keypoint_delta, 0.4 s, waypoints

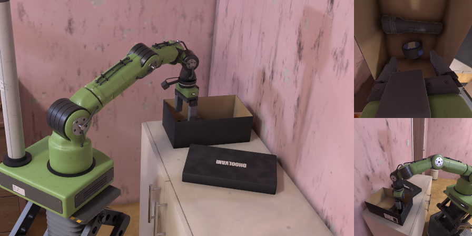R 81 920 1737, 0 100 0, 49 0 -87, 89. Camera 1799, 3 48 88, 100 -5 0

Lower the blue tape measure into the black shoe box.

R484422483499500500499500500
